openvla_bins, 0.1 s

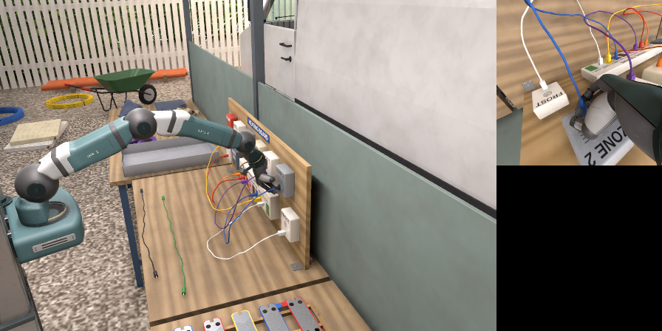R 113 99 1486, 77 64 -5, -21 31 93, 0, tips 18 37 104, 19 56 107, 7 46 62. Base. Camera 964, -4 -91 -40

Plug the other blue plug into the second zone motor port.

128 128 128 128 128 128 0 128 128 128 128 128 128 128 128 128 128 128 128
